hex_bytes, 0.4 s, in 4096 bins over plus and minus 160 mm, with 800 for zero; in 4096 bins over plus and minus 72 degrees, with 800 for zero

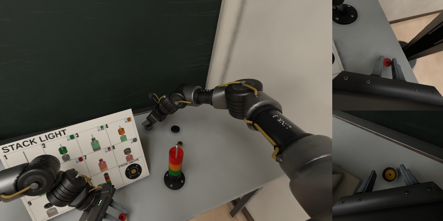R -97 590 603, -57 77 30, 46 0 89, 66. L -151 617 163, 63 77 -14, -22 0 -98, 23. Base. Head -17 41. Camera 658, 0 66 75, 100 0 0

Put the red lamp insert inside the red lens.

8008008008008008006649E4798645800800800D9B800800800800800
